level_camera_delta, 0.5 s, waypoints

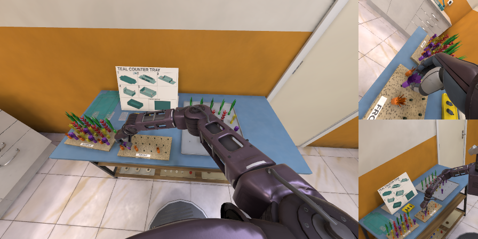R -278 559 306, 0 100 0, -99 0 15, 13, tips 13 27 104, 20 53 105, 5 51 105, -8 35 48, -18 34 43. Base. Head -12 50. Camera 647, 0 77 64, 100 0 0

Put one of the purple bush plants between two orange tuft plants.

R500507499500500500487t501511496i499493498m500495498r500500501l500500500 B500500500
